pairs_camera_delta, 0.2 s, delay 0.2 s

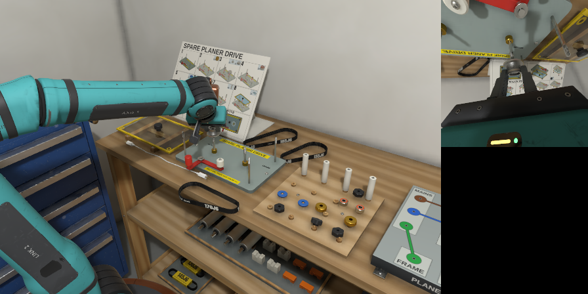R -25 -61 1091, 14 30 94, -99 -4 16, 28. Camera 612, -5 -86 -51

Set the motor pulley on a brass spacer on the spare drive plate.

position x=+1 y=+9 z=+4 rotation rx=-0.3 ry=-0.4 rz=+0.1 grip=-10
